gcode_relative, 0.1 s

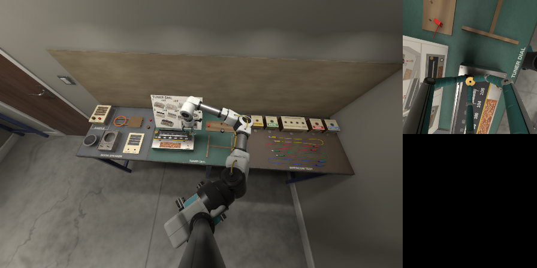R 504 -262 124, 0 1 -100, -54 84 0, 20, tips 0 -17 198, 13 8 197, -14 8 198. Base. Head -35 62. Camera 35 -46 1079, 38 -26 -89, -57 -82 0

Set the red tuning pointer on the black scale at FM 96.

G91 G1 X1.8 Y-18.2 Z3.9 A-0.3 B0.0 C-0.3 S16.1
M100 (thumb) 0.0 -12.5 5.1
M100 (index) 15.6 9.2 7.7
M100 (middle) -16.2 9.4 7.7
